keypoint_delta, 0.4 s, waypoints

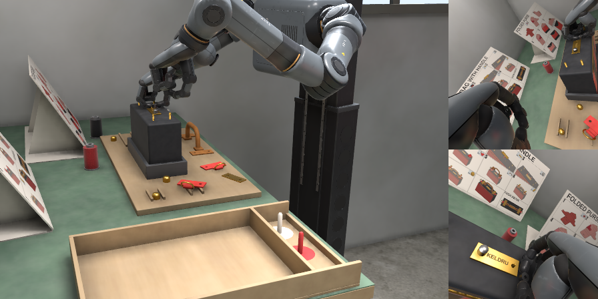R -204 354 1422, 0 100 1, -99 0 -12, 3, tips 17 32 108, 25 59 109, 6 44 75, -13 40 66. L -108 244 1063, 2 100 0, 92 -2 -39, 0, tips 17 -39 107, 24 -50 108, 6 -44 68, -13 -41 61. Base. Camera 519, 0 32 95, 100 -1 0

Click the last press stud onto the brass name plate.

R500501500495500500504500501t501502498i500496498m500500498r500500498 L500500500t501498499i500502499m500500500r500500500 B500500500
